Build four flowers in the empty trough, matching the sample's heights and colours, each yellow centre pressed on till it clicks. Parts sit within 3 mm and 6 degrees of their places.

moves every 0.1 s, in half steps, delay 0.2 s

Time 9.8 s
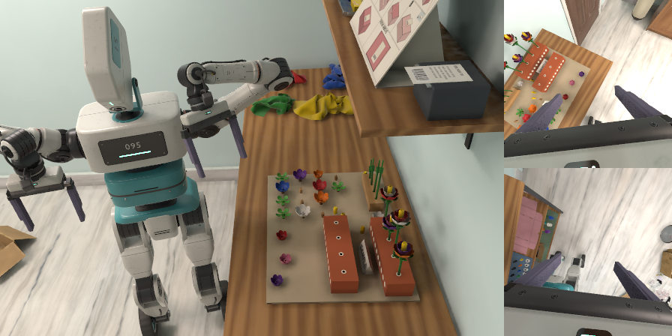C537 R345707469500600500402500483128e283646507 L463689495522591466416500445128e506651562

B507500459
B505500467
R502500501 L501500503 B504500474
B503500482
R503500499 L502500501 B501500490
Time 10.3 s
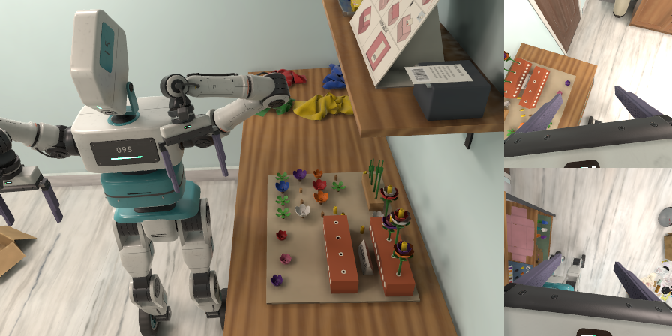C537 R329707472500600500400500499128e274646521 L450689479517591463409500459128e503651537

B503500497
B512500500
B527500501
L500502494 B541500500
B552500500
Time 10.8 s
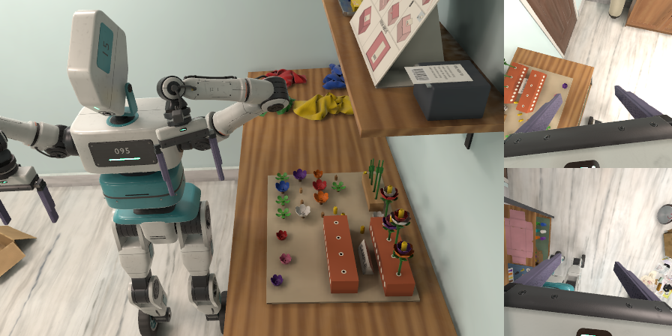C537 R327707471500600499400500501128e272646522 L448688475516591462408500462128e502651530

B558500500
B559500500
B557500500
B551500500
B541500500
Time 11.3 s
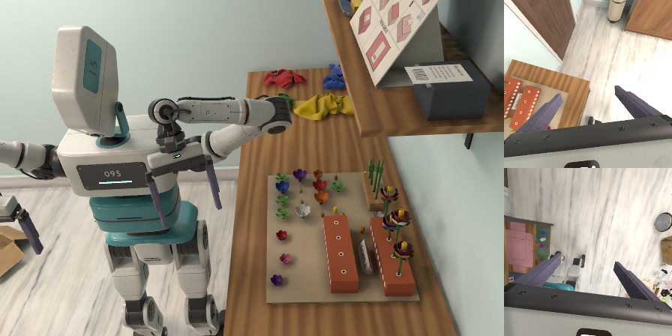C537 R327707440500600500400500501128e272646495 L447689445516591462408500462128e502652503

B528500500
B514500500
B503500503
B500500511
B502500521
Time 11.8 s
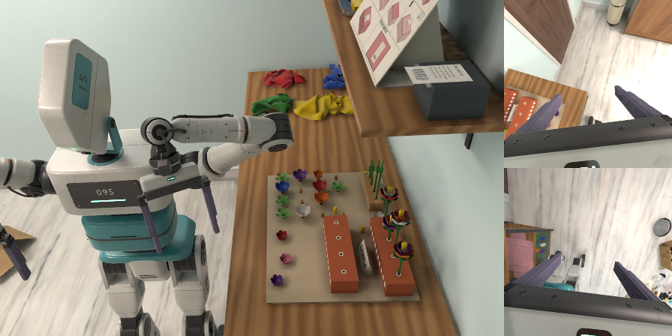C537 R327707423500600500400500501128e272646475 L447689428516591463408500461128e502652483

B505500531
B507500540
L502500501500498500500 B508500549
R502498501 B509500557
B510501564
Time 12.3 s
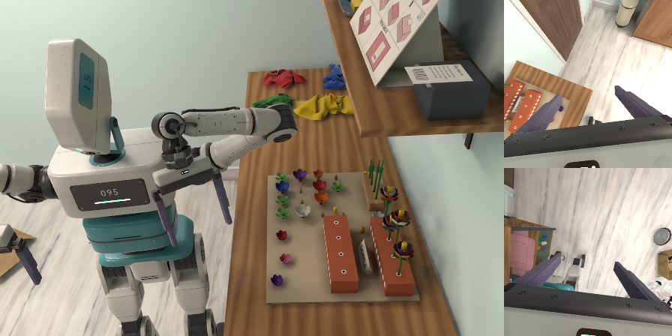C537 R338707416500600500400500490128e276646464 L457689434520591464412500452128e504652492

R503500499 B511501569
B512501573
L501500503 B512501577
B513501579
B513501580
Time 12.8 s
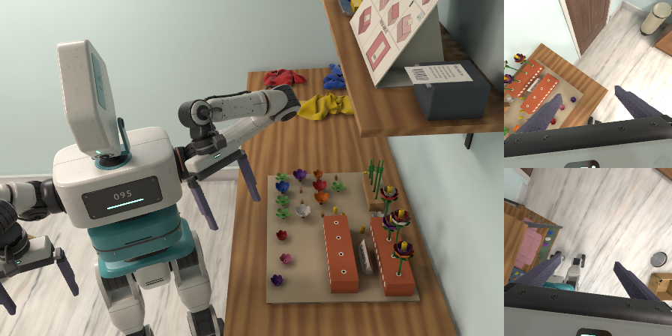C537 R366707403500600500406500465128e294646434 L477688450528591471428500430128e508651518

B512501579
B512501577
B511500574
B511500570
B510501565
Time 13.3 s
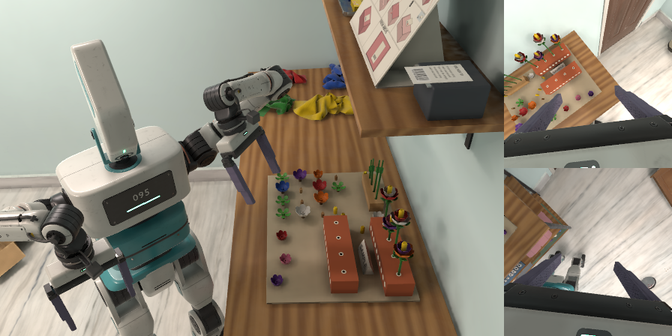C537 R403707397500600500421500439128e325646405 L494688475536591480452500412128e504652549

B509501558
L500500500 B508500550
B507500542
B505500533
R498500499 L501500498 B503500523
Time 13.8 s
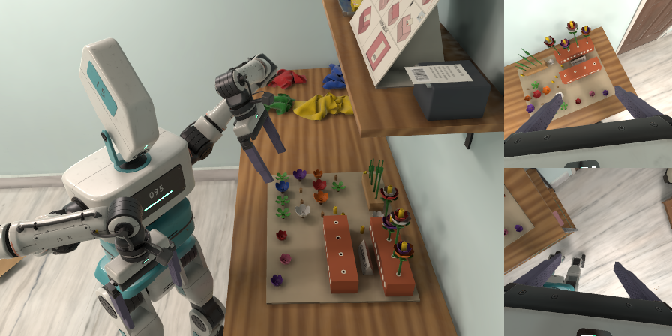C537 R428707399500600500435500424128e354646389 L502689495539591488471500404128e494652571

B502500513
R496500499 L499500497
hold
hold
hold
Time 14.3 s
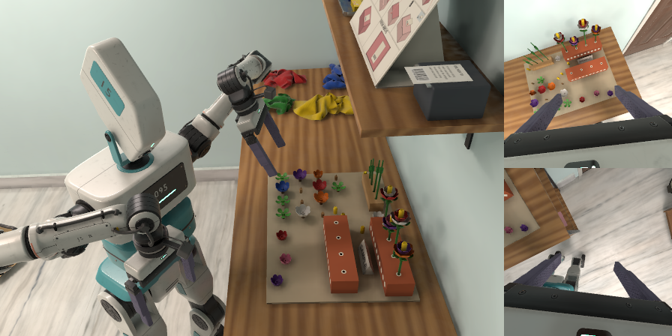C537 R437707401500600500441500419128e364646386 L503689502540591491479500402128e490651577

hold
L510508509
L521516519500500500460
L537528537500498500460
L549538551501498498460
L559546558501498498460
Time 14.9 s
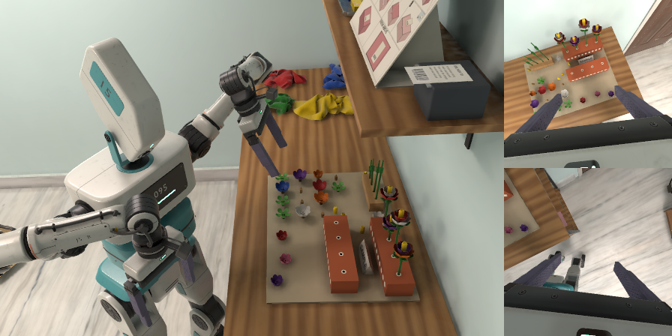C537 R437707401500600500441500419128e363646386 L505690503540591491479500402128e491654579

L562550562501498498460
L564552564501498498460
L565550567501498498460
L565550567501498498460
L564550564501498498470
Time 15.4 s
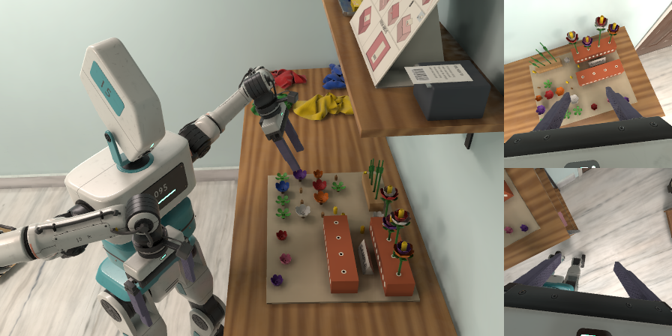C537 R437707401500600500441500419128e363646386 L521703519541591492480500402076e492674593

L564550564
L566550565501498498500
L566550565
L566548565499498496500
L566548563e474550515
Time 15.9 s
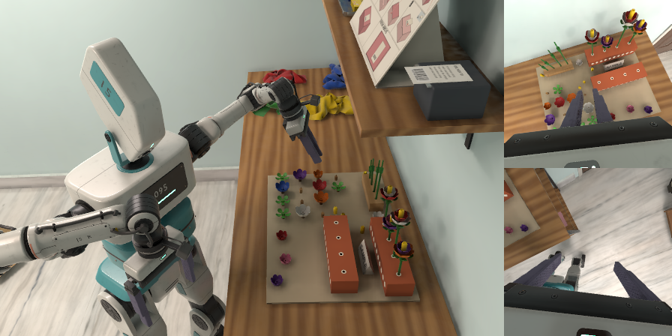C537 R437707401500600500441500419128e363646386 L538717537542591492481500402024e486693603

L566550565e480542510
L566548563501498498500e482530509
L566550565501496498500e488522505
L566548563
L566548563499498496500
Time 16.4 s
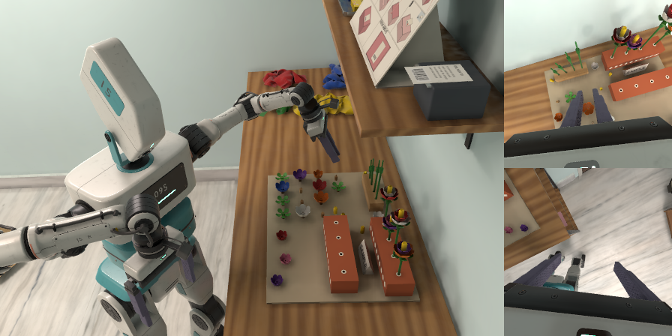C537 R437707401500600500441500419128e363646386 L556731555543590492482500402024e479705607

L566548565
L566548563
L564544558501498496500
L557540553
L542528539
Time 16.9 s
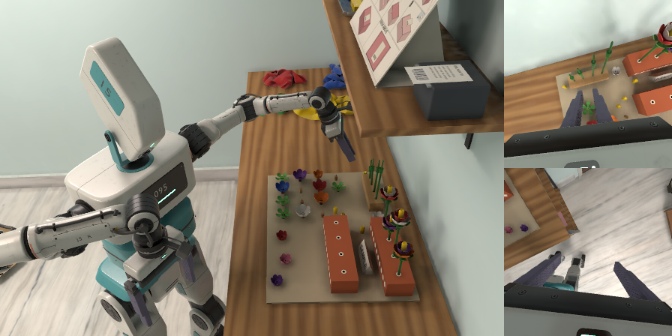C537 R437707401500600500441500419128e363646386 L573745573544590492484500401024e478706608

L530516524499498497500
L516504509
hold
hold
hold
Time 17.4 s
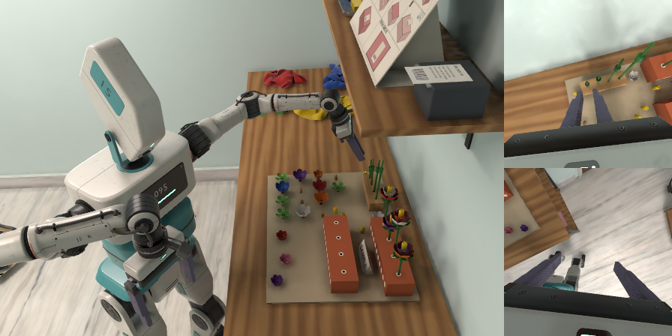C537 R437707401500600500441500419128e363646386 L583752582545589493485500401024e480703606

hold
hold
hold
L501500498
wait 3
L501500503499504496500
L501502504498508493500
L500504506497512489500
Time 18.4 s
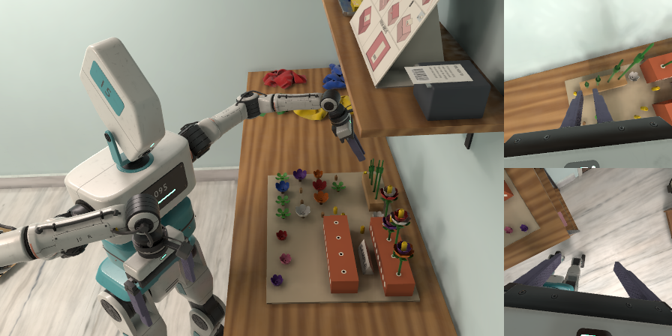C537 R437707401500600500441500419128e363646386 L583752582546589493485500401024e480703606

L500504506498516487500
L500504508497514489500
L501502504499510491500
hold
L500500500
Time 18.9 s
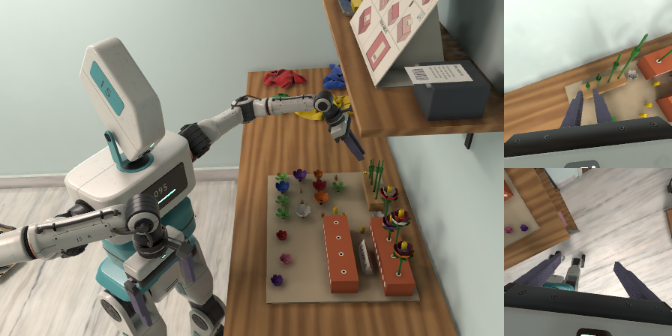C537 R437707401500600500441500419128e363646386 L583753584553583485473500404024e475709609

hold
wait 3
L499502502
hold
hold
hold
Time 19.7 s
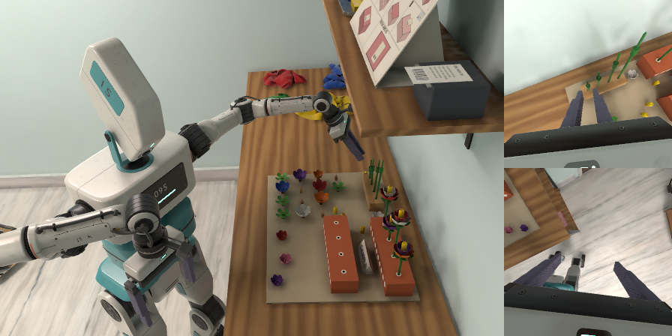C537 R437707401500600500441500419128e363646386 L583753584554583485472500404024e474710609

L507510498501500498500
L514522494503500497500
L523536493504500499500
L530544491e528462490
L530544491e526458489
L525538493501500498500e527468488
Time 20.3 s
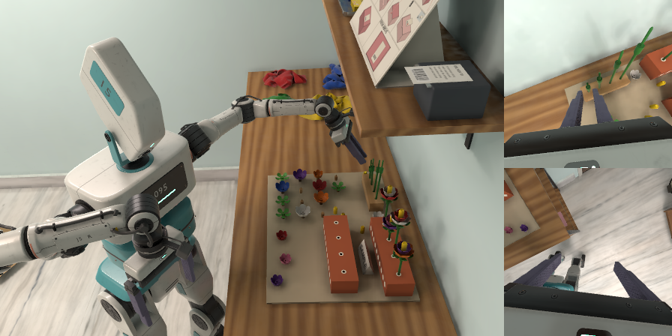C537 R437707401500600500441500419128e363646386 L585756583555582486472502404024e476708609

L521528494
L514522496
L509512499
hold
L500500500
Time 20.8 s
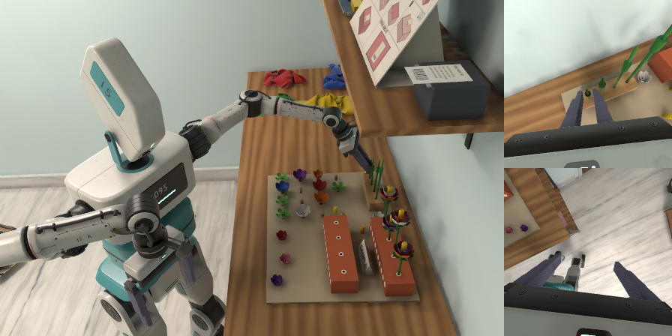C537 R437707401500600500441500419128e363646386 L592767581555582487472503404024e482700605

L498500499500500500485
hold
hold
hold
hold
hold
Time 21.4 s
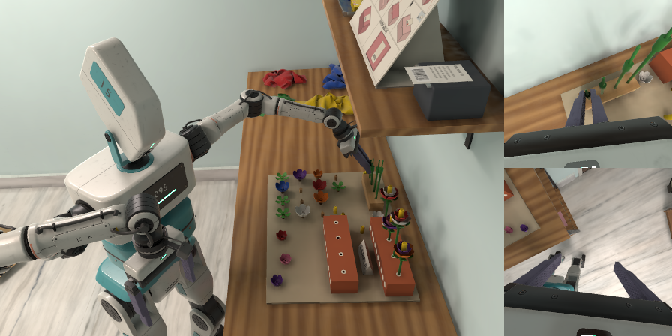C537 R437707401500600500441500419128e363646386 L593767581555582487472503404013e483700605

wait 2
L500484500
L498466499
L498450499
L496440499
L490430499
L480426498
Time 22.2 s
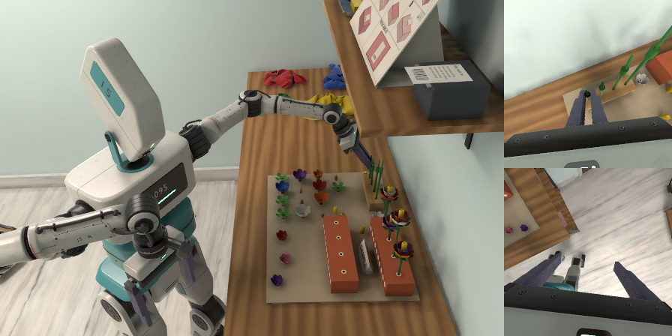C537 R437707401500600500441500419128e363646386 L592761581555582487472503404013e482700606

L456436493e471512518
L437454480
L438476451499500502500
L450494419
L456506400
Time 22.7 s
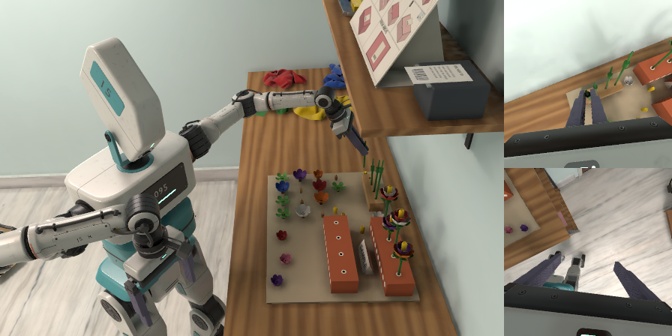C537 R437707401500600500441500419128e363646386 L585745580556582487473503404013e475703610

L458508394497502501500
L457506396
L457508396
L457508396
L457506396497500501500
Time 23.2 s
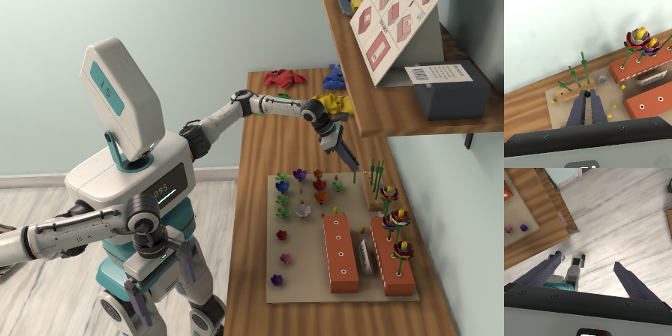C537 R437707401500600500441500419128e363646386 L571744554555582486472502404013e476702609

L455506396
L457506396
L457506396
L458506399497500501500e553464443
L462506408e550462442
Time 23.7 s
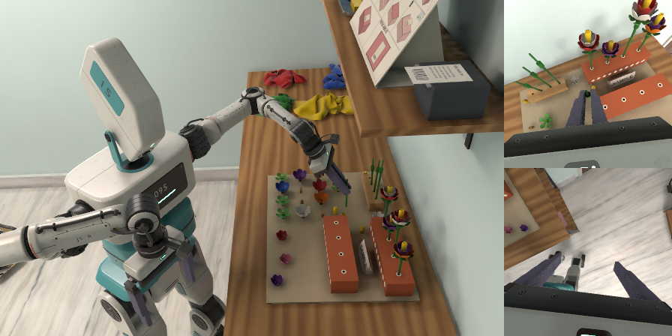C537 R437707401500600500441500419128e363646386 L559745526555582486473502404013e487695602

L468506421e542468446
L477516447e529484461
L488522473e515494480
L495514490497502501500
L499506497
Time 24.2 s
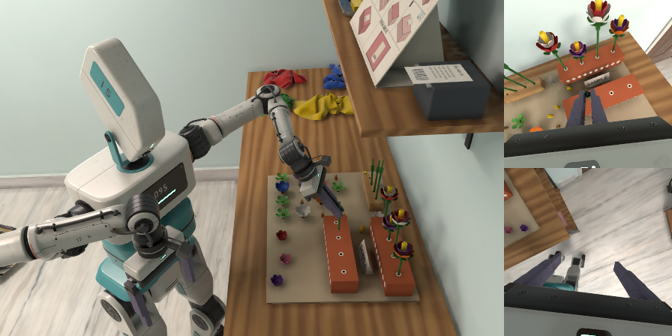C537 R437707401500600500441500419128e363646386 L550748503555582485473501404013e500687587

hold
hold
hold
L502502501
L504506501
L504510499
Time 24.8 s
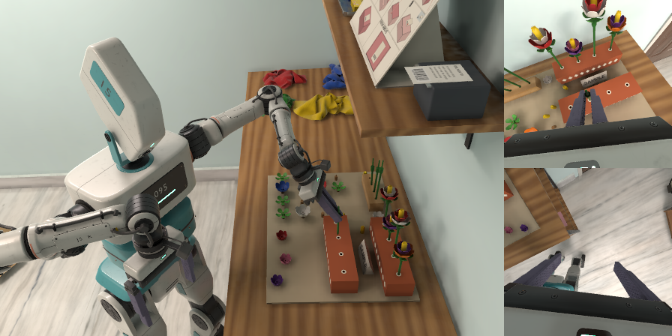C537 R437707401500600500441500419128e363646386 L549750502554583484472500404013e500687586

L504510499
L502510501
L502510501
L500510500
L500512500
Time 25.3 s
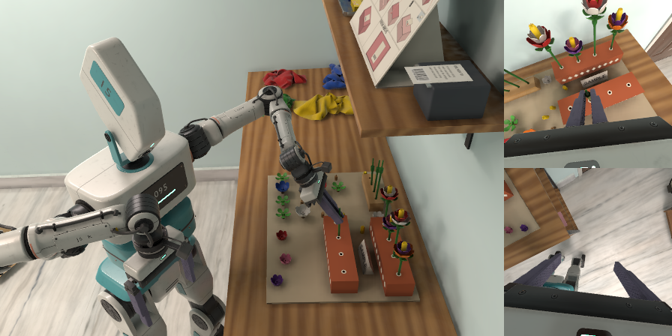C537 R437707401500600500441500419128e363646386 L550752502554583484472500404013e501688586

L500512500
L500510500
L500510500
L500510500
L500510500
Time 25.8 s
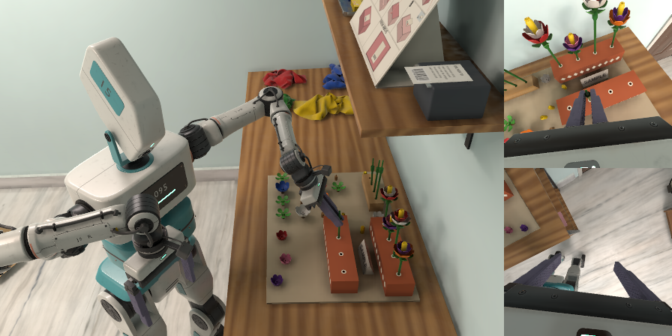C537 R437707401500600500441500419128e363646386 L550755502554583484472500404013e501688586

L500510500
L500510500
L499510502
L499512502
L499512502
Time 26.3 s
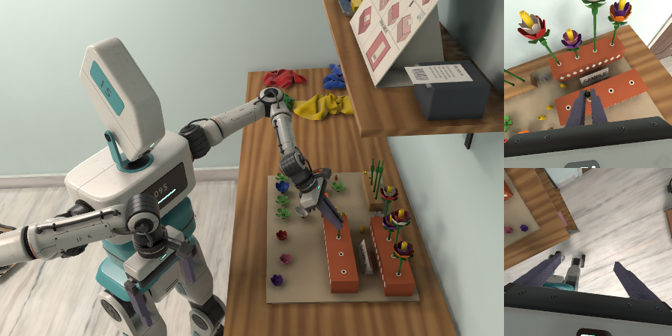C537 R437707401500600500441500419128e363646386 L550758502554583484472500404013e501689585

L499512502
L499512502
L499510502
L499510502502500501511
hold
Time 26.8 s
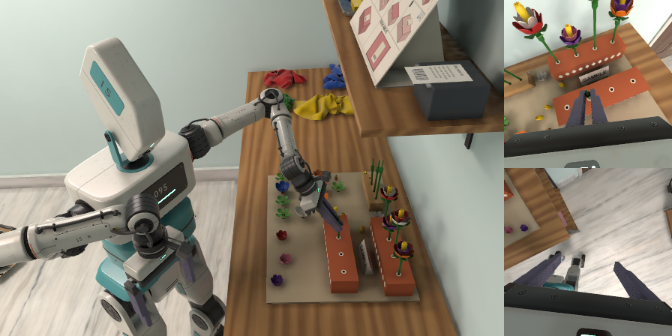C537 R437707401500600500441500419128e363646386 L550761502554582483472499404013e501690586

hold
hold
hold
hold
hold
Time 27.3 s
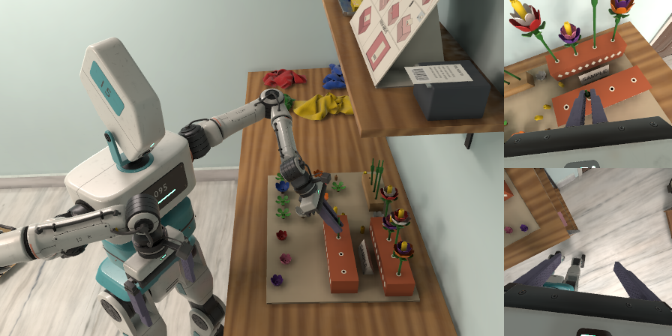C537 R437707401500600500441500419128e363646386 L550762502554583484472500404019e501690585

hold
hold
hold
L501498498
hold
hold
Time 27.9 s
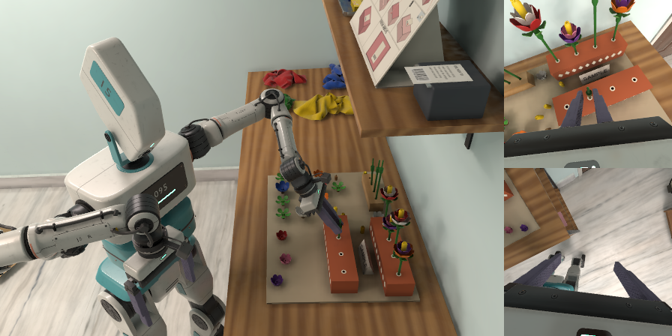C537 R437707401500600500441500419128e363646386 L550762502554583484472500404024e502690585

hold
L493488502
L483476507
L468462515
L457458522
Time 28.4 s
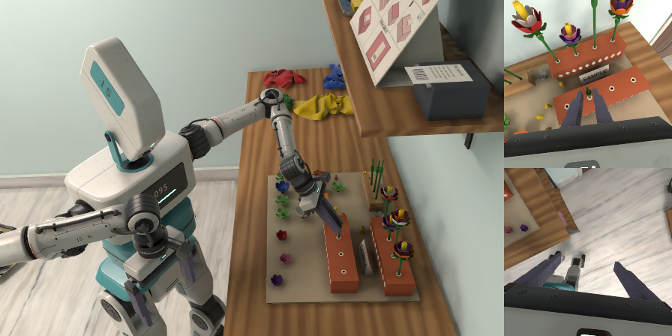C537 R437707401500600500441500419128e363646386 L549760502554583484472500404024e501690585

L459472525503504503500
L464492527506512508540
L459508537508518513540
L448518553511522518540
L440524565512524521540
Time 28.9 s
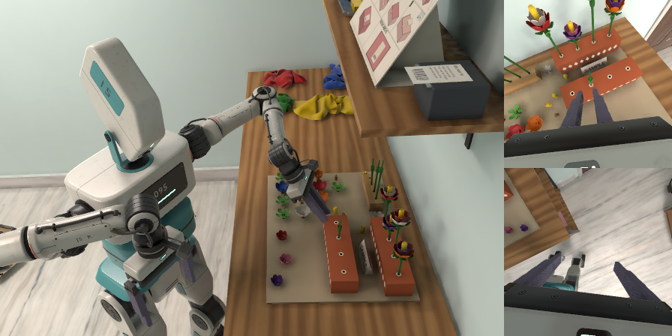C537 R437707401500600500441500419128e363646386 L539754509550585483466501406024e496691593

L437526568512526521529
L432528571512526521500e430542549
L432528571513526519500
L434528569513528519500
L437526568514526521500
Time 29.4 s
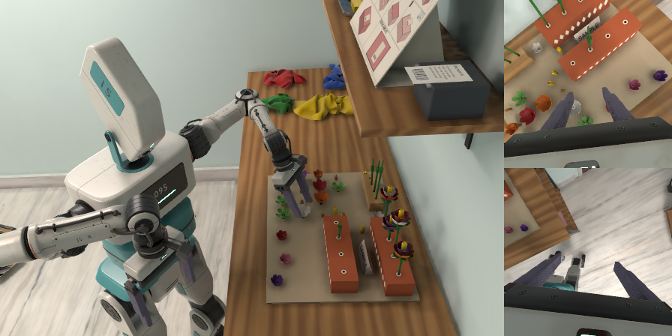C537 R437707401500600500441500419128e363646386 L522760527529594483445503417070e479700607

L449520555513522519500e456520520
L462518540510518514500
L472522529507512511500
L480528523505506506500
L488532517
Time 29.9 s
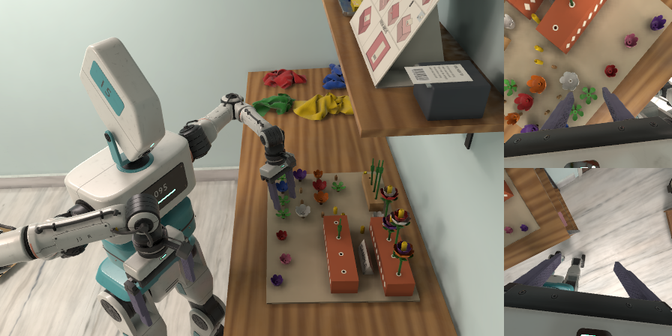C537 R437707401500600500441500419128e363646386 L508766540513598488429501430070e464707614

L493530508
L497518503
L500506500
L500500500500502500500
L500500500
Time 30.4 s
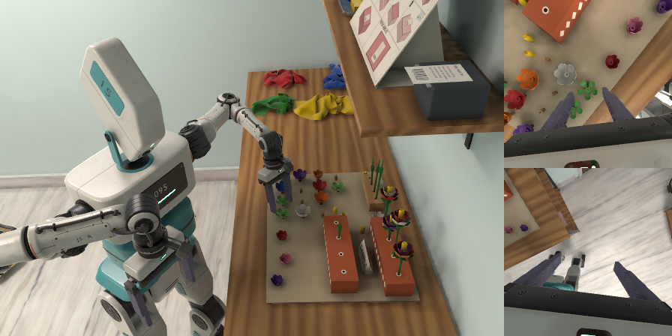C537 R437707401500600500441500419128e363646386 L505773544510599490427500432070e460707616

hold
L502502501
L503510499
L503520497
L505528497e508502496
L505532497e508504496
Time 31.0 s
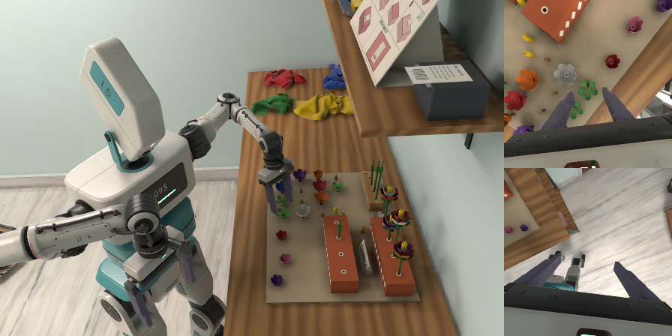C537 R437707401500600500441500419128e363646386 L505774544510599490426500432070e460707616

L504528499
L500522500
L500512500
hold
L500500500
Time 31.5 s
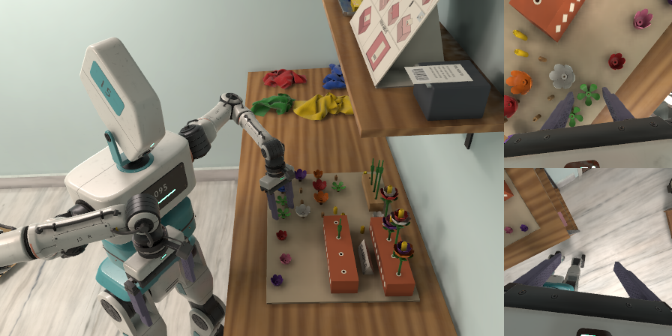C537 R437707401500600500441500419128e363646386 L506781544510599490427500432070e462707615

L500500500500500500484
hold
hold
hold
hold
hold
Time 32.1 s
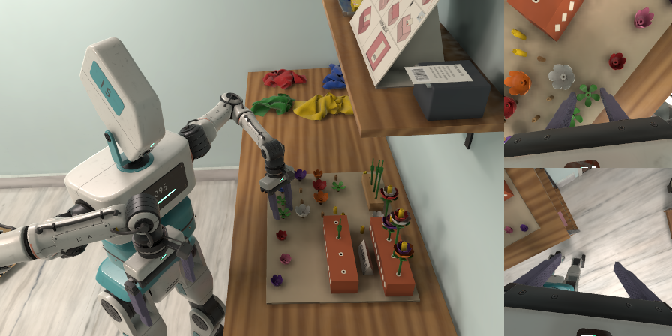C537 R437707401500600500441500419128e363646386 L506782543510599490427500432057e462706615

hold
hold
L500486500
L500470500
L501452498
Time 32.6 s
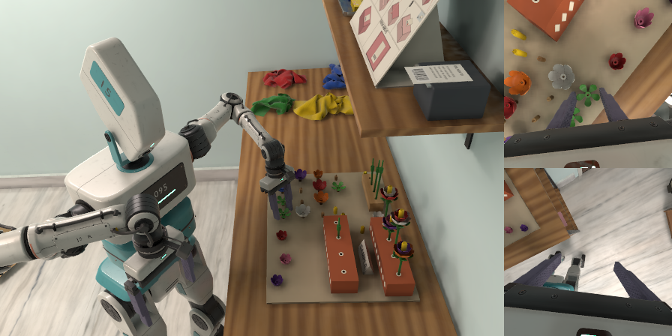C537 R437707401500600500441500419128e363646386 L506782543510599490427500432056e462706615

L504440493
L520436475
L541436456
L556440442
L562446436
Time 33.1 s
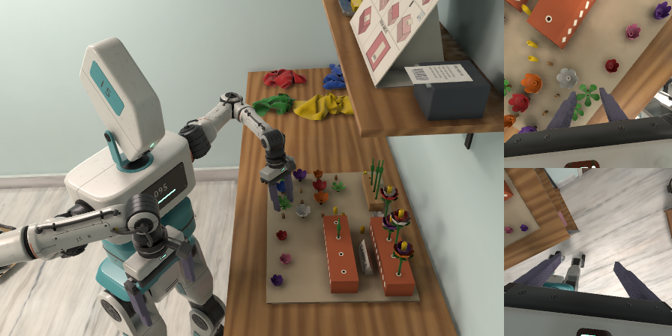C537 R437707401500600500441500419128e363646386 L508769541510599489427500432056e465705614

L566452431
L570456430
L574462431
L577466430e560450429
L577466430
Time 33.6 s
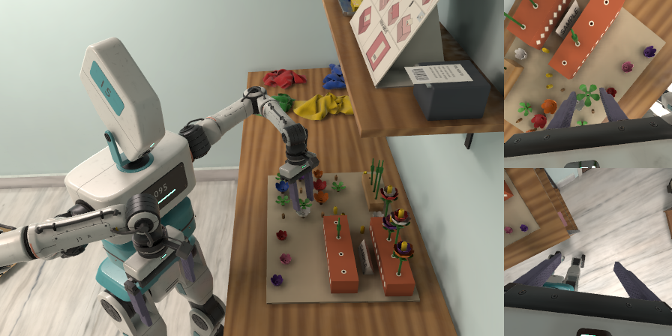C537 R437707401500600500441500419128e363646386 L525754524509599490427500432056e490693600

L576464432
L565474439
L553484452
L535502469
L517518485
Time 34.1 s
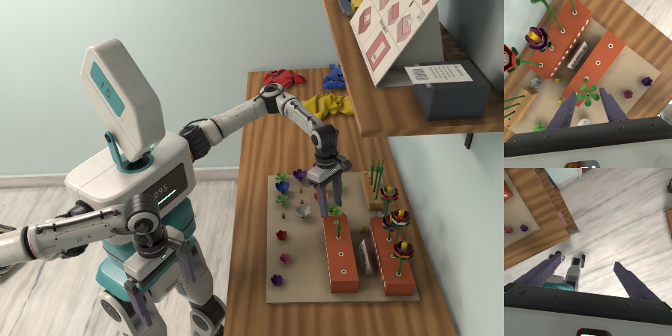C537 R437707401500600500441500419128e363646386 L545745506509599490427500432056e504682579

L508516496
L502506501
hold
hold
hold
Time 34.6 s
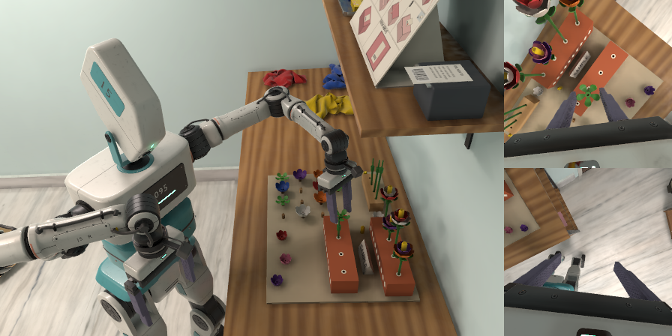C537 R437707401500600500441500419128e363646386 L550747501510599490427500432056e507682573

L500504500
L497508501
L497512501
L499512502
L500512500
